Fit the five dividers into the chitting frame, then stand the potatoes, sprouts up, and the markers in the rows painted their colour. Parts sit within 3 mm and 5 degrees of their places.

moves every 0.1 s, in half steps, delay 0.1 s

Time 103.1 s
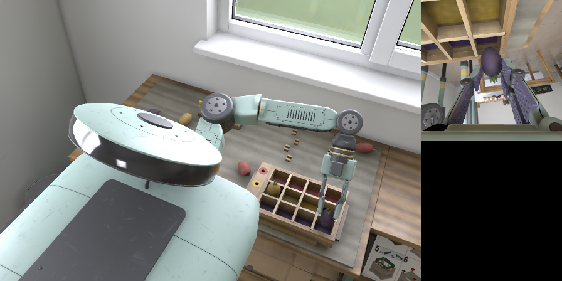C545 R582726410481576438588486455033e506686464

R500538500
R500528500
R500516500
hold
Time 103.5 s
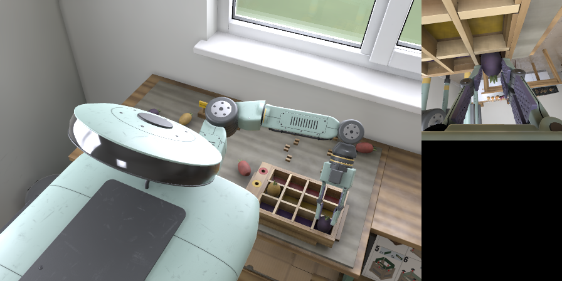C545 R583733410477575439587488452033e508689465

hold
hold
R500500500500500500511
hold
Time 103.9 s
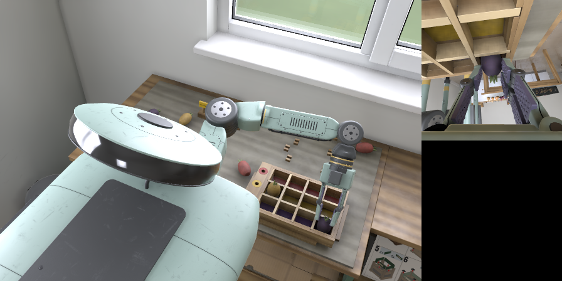C545 R583734410477576439587488452033e508690465

hold
hold
R500488500
R500466500
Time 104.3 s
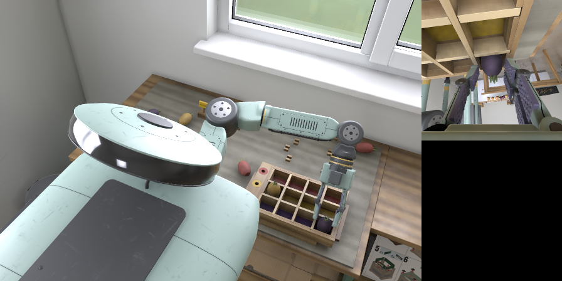C545 R583734410477576439587488452044e508690465

R498450504
R492444507500496500500
R483452518499490502500
R467466533499486502500
